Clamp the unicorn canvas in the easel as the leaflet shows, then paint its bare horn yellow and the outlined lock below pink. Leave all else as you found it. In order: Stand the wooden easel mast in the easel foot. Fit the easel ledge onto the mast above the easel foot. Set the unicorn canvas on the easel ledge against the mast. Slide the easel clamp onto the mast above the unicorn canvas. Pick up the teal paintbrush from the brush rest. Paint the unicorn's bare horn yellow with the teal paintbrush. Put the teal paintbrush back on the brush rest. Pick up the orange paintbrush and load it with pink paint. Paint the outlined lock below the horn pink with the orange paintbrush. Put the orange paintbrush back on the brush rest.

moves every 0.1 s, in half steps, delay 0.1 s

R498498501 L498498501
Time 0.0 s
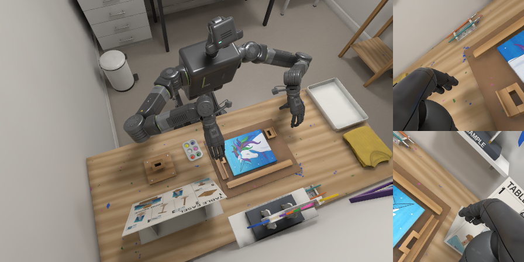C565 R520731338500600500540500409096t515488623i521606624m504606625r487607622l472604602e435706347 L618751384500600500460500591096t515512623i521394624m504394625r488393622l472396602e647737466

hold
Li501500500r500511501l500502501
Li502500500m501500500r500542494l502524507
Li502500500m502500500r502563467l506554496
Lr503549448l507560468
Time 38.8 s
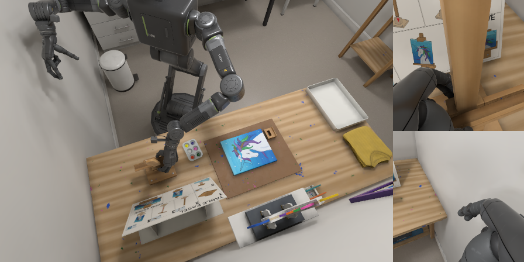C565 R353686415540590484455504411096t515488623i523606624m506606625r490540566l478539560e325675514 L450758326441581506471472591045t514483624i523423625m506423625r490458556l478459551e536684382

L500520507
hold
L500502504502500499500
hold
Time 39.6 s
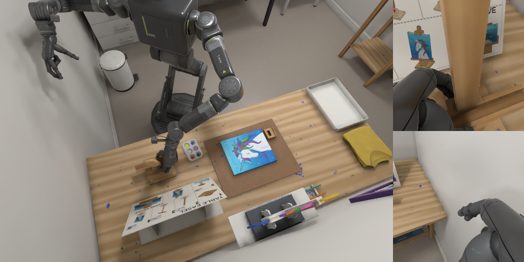C565 R353686415540590484455504411096t515488623i523606624m506606625r490540566l478539560e325675514 L450762326442581505471473592045t515483624i522423625m506423625r490458556l478459551e535686382

hold
hold
hold
hold
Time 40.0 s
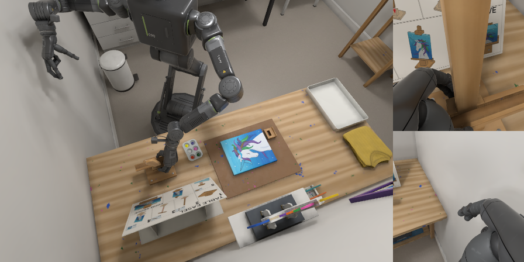C565 R353686415541590484455504411096t515488623i523606624m506606625r490540566l478539560e325675514 L450762326442581505471473592045t514483624i524423625m508423625r490458556l478459551e535686382

hold
Lt502469492i498516497m499515496
Lt501491499i499505499m500505499
Lt500501500i500499500m500499500
Lt500501500i500499500m500499500
Lt500501500i500498500m500498500
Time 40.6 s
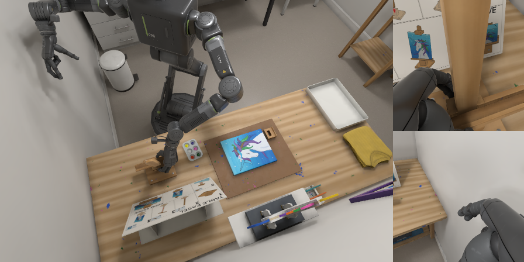C565 R353686415541590484455504411096t515488623i523606624m506606625r490540566l478539560e325675514 L450762326442581506471473592049t514485624i524421625m507421625r490458556l478459551e535686382

Lt500502500i500498500m500498500
Lt500507499i500494500m500494500r500501502l500501501
Lt500510500i500490500m499489500r500501504l500501503
Lt501507500i500493500m499492500
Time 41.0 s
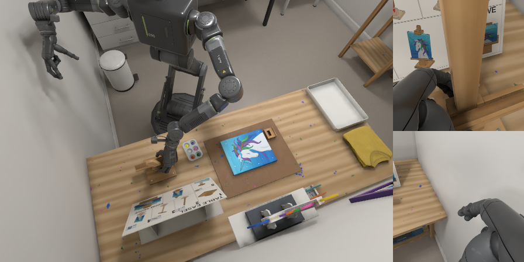C565 R353686415541590484455504411096t515488623i523606624m506606625r490540566l478539560e325675514 L450762326442581506471472592059t514490624i524416625m507416625r490458557l478459552e535686382

Lt501502500i500498500m499498500r500501506l501501505
R504500500502502499500i500498501 L510492501i500502500m500502500r500501505
R511508495508508493500t500505501i500496501m500497500r500500499l501500499 L535474504503500501500m500502500r500501505l500500503
R519518489513514487500t500503501i500497501r499500500l501500500 L558458507t500497500i500503500m500503500l500500503
